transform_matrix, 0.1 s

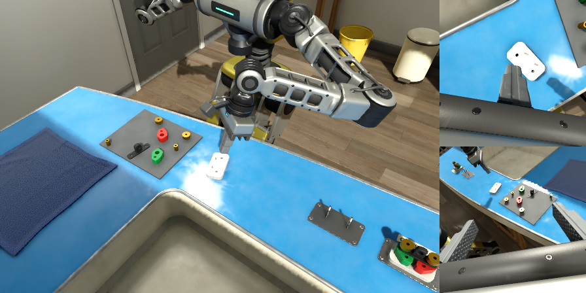R 250 -246 323, 46 77 -44, 86 -50 2, 110. L 394 273 110, 25 -13 -96, -48 -88 -1, 0. Base. Camera 784 671 688, -48 -51 -72, -71 70 -3
right matrix: 0.206 0.865 0.458 0.250 0.386 -0.502 0.774 -0.246 0.899 0.017 -0.437 0.323; gripper: 0.110
left matrix: 0.842 -0.477 0.253 0.394 -0.459 -0.879 -0.131 0.273 0.285 -0.006 -0.959 0.110; gripper: 0.000
base: 0.000 0.000 0.000

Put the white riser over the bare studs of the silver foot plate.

left matrix: 0.882 -0.398 0.251 0.393 -0.384 -0.917 -0.107 0.270 0.273 -0.002 -0.962 0.105; gripper: 0.040
